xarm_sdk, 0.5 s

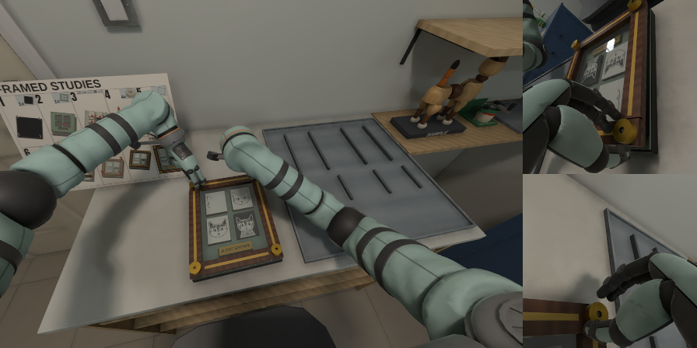R 526 -88 60, 0 0 -100, 82 -58 0, 29, tips 13 18 105, 21 55 105, 7 64 107. L 523 92 61, 0 0 -100, 77 64 0, 25, tips 10 -23 104, 21 -62 106, 4 -57 105. Base. Head -12 42. Camera 143 -17 511, 63 -15 -76, -20 -98 3
right.set_servo_cartesian([526.1, -88.1, 59.9, -179.9, -0.2, 54.7])
right.set_gripper_position(302)
right.move_thumb(13.0, 18.4, 104.8)
right.move_index(20.5, 55.5, 104.5)
right.move_middle(7.3, 63.7, 106.5)
left.set_servo_cartesian([523.4, 91.9, 60.5, -179.8, 0.1, 129.6])
left.set_gripper_position(259)
left.move_thumb(9.6, -22.6, 103.7)
left.move_index(20.5, -62.4, 106.0)
left.move_middle(4.2, -57.1, 104.7)
base.move(0.0, 0.0, 0.0)
head.move(-11.5, 42.5)

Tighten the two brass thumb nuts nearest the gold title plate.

right.set_servo_cartesian([525.5, -87.6, 90.2, -179.9, -0.2, 52.7])
right.set_gripper_position(362)
right.move_thumb(12.4, 15.6, 104.3)
right.move_index(19.6, 62.2, 104.8)
right.move_middle(5.3, 62.7, 105.5)
left.set_servo_cartesian([522.5, 92.9, 90.7, -179.8, 0.1, 127.6])
left.set_gripper_position(364)
left.move_thumb(12.8, -15.9, 104.2)
left.move_index(19.5, -62.7, 105.3)
left.move_middle(5.0, -62.6, 105.6)
base.move(0.2, -0.1, 0.0)
